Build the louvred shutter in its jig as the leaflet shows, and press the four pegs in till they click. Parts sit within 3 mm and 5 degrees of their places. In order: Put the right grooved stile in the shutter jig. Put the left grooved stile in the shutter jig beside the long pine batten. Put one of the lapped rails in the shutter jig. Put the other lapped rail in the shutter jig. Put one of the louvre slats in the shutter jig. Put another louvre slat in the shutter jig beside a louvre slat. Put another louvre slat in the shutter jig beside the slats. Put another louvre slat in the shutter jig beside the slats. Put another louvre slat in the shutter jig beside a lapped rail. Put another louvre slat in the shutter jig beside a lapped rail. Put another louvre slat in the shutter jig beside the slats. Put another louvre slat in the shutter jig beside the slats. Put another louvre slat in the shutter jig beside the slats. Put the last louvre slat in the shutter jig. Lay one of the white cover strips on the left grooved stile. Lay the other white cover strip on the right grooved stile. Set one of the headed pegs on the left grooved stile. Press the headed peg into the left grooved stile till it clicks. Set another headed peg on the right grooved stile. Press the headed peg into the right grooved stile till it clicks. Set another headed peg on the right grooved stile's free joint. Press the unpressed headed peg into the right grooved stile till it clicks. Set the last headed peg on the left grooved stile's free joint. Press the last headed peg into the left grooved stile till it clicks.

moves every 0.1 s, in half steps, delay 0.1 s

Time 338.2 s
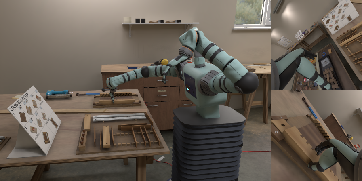C516 R455649691510600501487500599035t513515604i520563605m505563605e521592697 L543561502500600500589500546080t513510603i518411604m503410605e612558474

Ri500503500m500503500
hold
R502488501m500499500
R502474501
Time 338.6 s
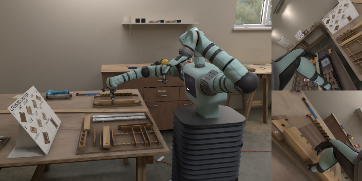C516 R455649691510600501487500599044t513511604i520568605m505568605e521592697 L543561502500600500589500546080t513510603i518411604m503410605e612558474

R502450499
R502426499
R502420477501492502500
R503428435499476502500
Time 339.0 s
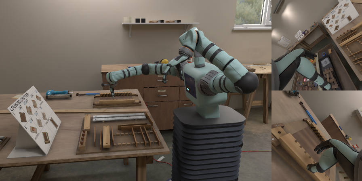C516 R455637690509600501486500599044t513511604i520568605m505567605e521586699 L543561503500600500589500546080t513510603i518411604m503410605e612558474

R503450398499462502500t500501500
R502476373501452502500
R502492365498450501500
R502498365496450501500e476522444
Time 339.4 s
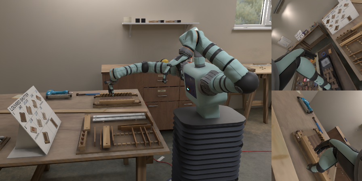C516 R455629666506600504457499590043t513511604i520568605m505567605e519582695 L543561502500600500589500546080t513510603i518411604m503410605e612558474

R502498365497448503500e480526441
R504498364497448503500e480524437
R504496364497448503500e483522430
R502496365496448501500
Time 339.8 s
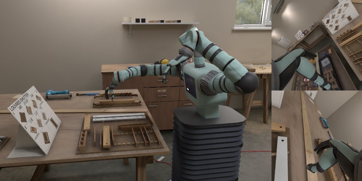C516 R455629639504600504429500570043t513512604i520568605m505567605e514586682 L543561502500600500589500546080t513510603i518411604m503410605e612558474

R502498365496448501500
R502500366495450504500
R502498366495448504500
R502496366496448501500
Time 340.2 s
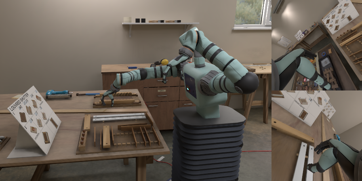C516 R455629605501600503405500533043t513512604i520568605m505567605e512589665 L543561502500600500589500546080t513510603i518411604m503410605e612558474

R501502371494450502500
R501512375494452502500
R501532400496460501500
R501558437497474503500
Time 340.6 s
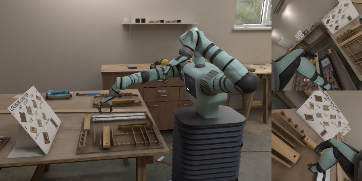C516 R455631576501600502400501496043t513512604i520567605m505567605e514590645 L543561502500600500589500546080t513510603i518411604m503410605e612558474

R500566471497486503500
R500554492
R501534502
R501512504
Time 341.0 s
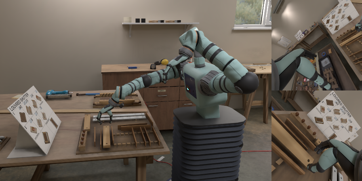C516 R454644569500600501401500487043t513512604i520567605m505567605e517596636 L543561502500600500589500546080t513510603i518411604m503410605e612558474

R503500503
hold
hold
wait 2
R502496506
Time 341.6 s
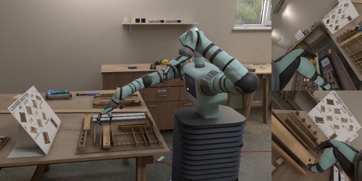C516 R454645569500600500401500487043t513512604i520567605m505567605e518597636 L543561502500600500589500546080t513510603i518411604m503410605e612558474

hold
hold
hold
R503504503
R503512503
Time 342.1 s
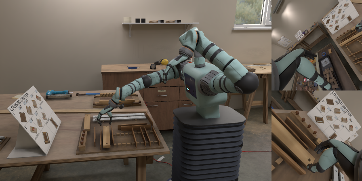C516 R454645570500600500401500487043t513512604i520567605m505567605e517597637 L543561502500600500589500546080t513510603i518411604m503410605e612558474

R503514503
R503514503
R501512504
R499508502
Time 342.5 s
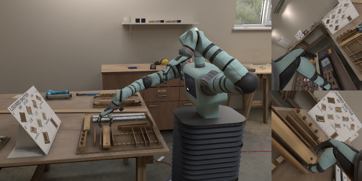C516 R454649570500600501401500487043t513512604i520567605m505567605e518598637 L543561502500600500589500546080t513510603i518411604m503410605e612558474

R499506502
R501504502
R501502502
R499502502
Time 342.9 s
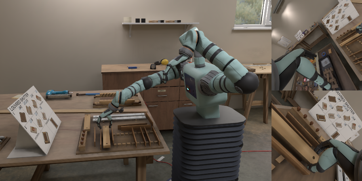C516 R454651570500600501401500487043t513512604i520567605m505567605e519599635 L543561502500600500589500546080t513510603i518411604m503410605e612558474

hold
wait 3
Rt500503500i500497500m500497500
Rt500505500i500495500m500495500
Ri500495500m500495500
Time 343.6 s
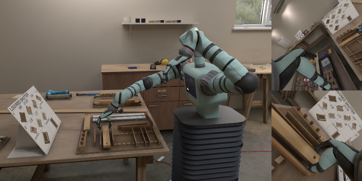C516 R453652570500600500401500487043t513512604i520567605m505567605e519599635 L543561502500600500589500546080t513510603i518411604m503410605e612558474

Rt500504500i500495500m500495500
Rt500499500i500495500m500499500
Rt500501500i500499500
Rt500509499i500497499m500496499
Rt501517497i499494499m500493498
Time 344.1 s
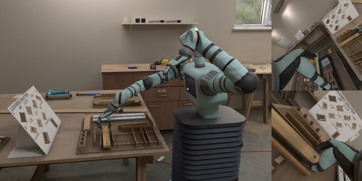C516 R453652570500600500401500487035t513514604i520561606m505562606e519599635 L543561502500600500589500546080t513510603i518411604m503410605e612558474

Rt502520495i499492498m500491497
Ri499491498
R504496505t502519496i499490498m499489497
R502494514
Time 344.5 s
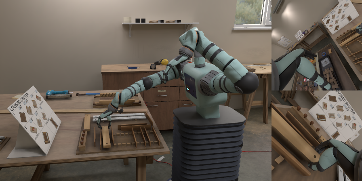C516 R453652570500600500401500487032t513517604i520561605m506562605e519599635 L543561502500600500589500546080t513510603i518411604m503410605e612558474

R499492527e489496528
R499492540e487498541
R499494548e488502547
R499496550
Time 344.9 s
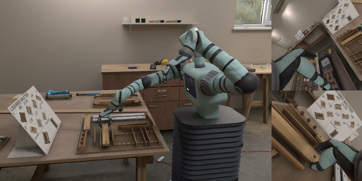C516 R453651576500600500401500487032t513516605i520561605m505561605e517599641 L543561502500600500589500546080t513510603i518411604m503410605e612558474

R499496550
R497496549
R497496549
R499498550
